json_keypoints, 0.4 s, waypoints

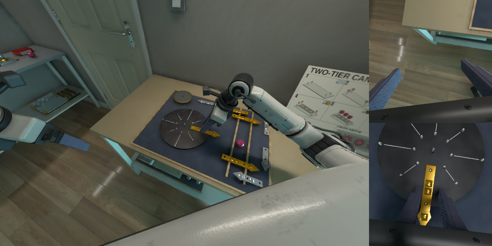R 461 -210 50, 21 25 -94, 80 -61 2, 35. L 437 290 176, 31 4 -95, -36 -92 -16, 128. Base. Head -16 50. Camera 144 -21 508, 61 -18 -77, -28 -96 0
{"right": {"points": [436.2, -239.8, 163.2, 439.6, -193.1, 49.3, 483.3, -226.3, 50.3]}, "left": {"points": [399.5, 285.3, 289.7, 410.1, 222.0, 164.1, 463.7, 358.0, 187.4]}, "base": [0.0, 0.0, 0.000], "head": [-0.281, 0.878]}

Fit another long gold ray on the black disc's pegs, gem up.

{"right": {"points": [484.8, -344.8, 195.5, 496.2, -314.9, 76.2, 540.4, -352.7, 85.4]}, "left": {"points": [399.4, 285.1, 289.9, 410.0, 221.9, 164.4, 463.6, 357.8, 187.6]}}
